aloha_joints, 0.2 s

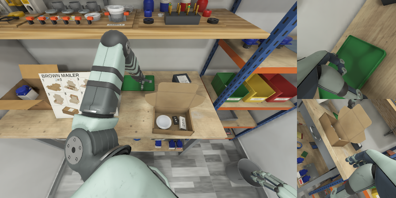R joints 151 105 42 129 62 -22 -114, 358 -270 1058, 12 19 -97, 44 87 22, 81, tips 12 -9 104, 17 85 106, 3 88 105, -11 89 102. L joints 127 27 -17 93 1 7 1, 534 476 971, 0 -3 -100, -84 -54 1, 70, tips 13 9 104, 16 -29 60, 4 -119 95, -7 -27 56. Torso joints 823. Base. Head 41 52. Camera 111 49 1549, 46 41 -79, 66 -75 0
[2.218, 0.465, -0.304, 1.621, 0.011, 0.119, 0.026, 0.87, 0.013, 0.009, 0.104, 0.016, -0.029, 0.060, 0.004, -0.119, 0.095, -0.007, -0.027, 0.056, 2.628, 1.824, 0.736, 2.255, 1.085, -0.376, -1.997, 1.00, 0.012, -0.009, 0.104, 0.017, 0.085, 0.106, 0.003, 0.088, 0.105, -0.011, 0.089, 0.102, 0.823, 0.000, 0.000, 0.000, 0.719, 0.901]

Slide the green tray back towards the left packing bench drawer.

[2.091, 0.433, -0.205, 1.428, 0.064, 0.013, 0.133, 0.87, 0.013, 0.009, 0.103, 0.016, -0.029, 0.061, 0.003, -0.119, 0.095, -0.007, -0.027, 0.056, 2.628, 1.826, 0.738, 2.256, 1.087, -0.377, -1.997, 1.00, 0.012, -0.008, 0.104, 0.017, 0.088, 0.104, 0.003, 0.088, 0.105, -0.011, 0.089, 0.102, 0.823, 0.000, 0.000, 0.000, 0.719, 0.901]
